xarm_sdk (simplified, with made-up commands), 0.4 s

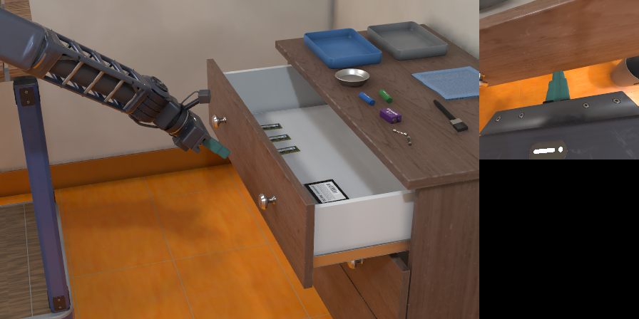R 445 652 79, 0 73 -68, 100 0 0, 0. Camera 1996 275 907, -85 23 -47, 27 96 -2
arm.set_servo_cartesian([445.0, 651.7, 79.3, -179.8, -47.0, 90.1])
arm.set_gripper_position(0)

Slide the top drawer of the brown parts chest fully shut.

arm.set_servo_cartesian([449.7, 673.5, 78.9, -179.8, -47.0, 90.2])
arm.set_gripper_position(2)
